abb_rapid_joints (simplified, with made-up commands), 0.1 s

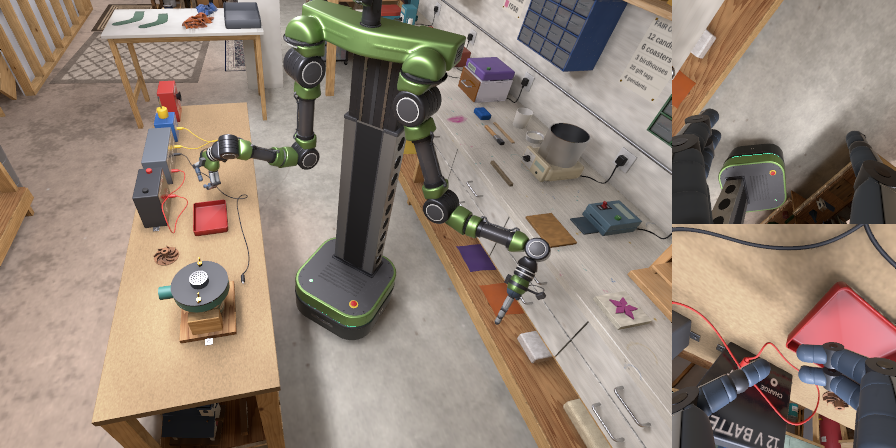R joints 26 -5 125 -41 -82 -113, 427 -477 946, 30 -22 -93, 11 97 -20, 24, tips 0 -21 129, 12 20 131, -12 20 131. L joints 83 22 78 44 -95 92, 227 740 848, 8 6 -100, 99 -15 7, 126, tips 0 75 145, 12 -74 147, -12 -74 147. Torso joints 638. Base. Camera 1210 597 1972, -62 -35 -70, -54 84 5
T_ROB_R: MoveAbsJ [25.9,-5.5,125.0,-40.6,-82.0,-112.8], v10, fine, tool0;
T_ROB_R: g_MoveTo 24.3;
T_ROB_R: Set_thumb [0.0,-21.3,129.3];
T_ROB_R: Set_index [11.5,19.9,130.7];
T_ROB_R: Set_middle [-11.5,20.4,130.9];
T_ROB_L: MoveAbsJ [83.5,22.0,77.5,44.2,-95.5,92.5], v10, fine, tool0;
T_ROB_L: g_MoveTo 126.1;
T_ROB_L: Set_thumb [0.0,75.2,145.4];
T_ROB_L: Set_index [11.5,-74.1,146.5];
T_ROB_L: Set_middle [-11.5,-74.1,146.5];
Set_torso [638.2];
Set_base [0.0,0.0,0.0];

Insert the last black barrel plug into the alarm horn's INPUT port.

T_ROB_R: MoveAbsJ [17.0,-6.0,125.6,-40.0,-81.9,-113.6], v400, fine, tool0;
T_ROB_R: Set_thumb [0.0,-21.4,129.8];
T_ROB_R: Set_index [11.5,19.8,130.8];
T_ROB_R: Set_middle [-11.5,20.4,131.2];
Set_base [0.1,0.0,0.0];
